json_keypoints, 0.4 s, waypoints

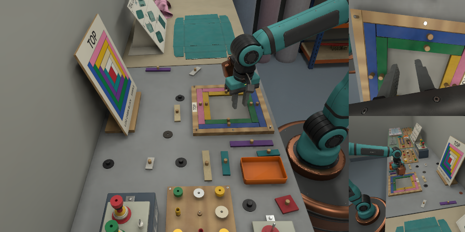R 465 86 78, 0 -1 -100, 94 34 0, 30. Camera 638 907 767, 7 -74 -67, -100 -3 -6
{"arm": {"points": [464.4, 87.5, 198.2, 440.8, 77.8, 78.2, 488.2, 95.0, 78.1]}}

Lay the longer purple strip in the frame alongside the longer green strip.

{"arm": {"points": [439.2, 203.6, 193.3, 414.6, 198.4, 73.3, 463.9, 208.7, 73.3]}}
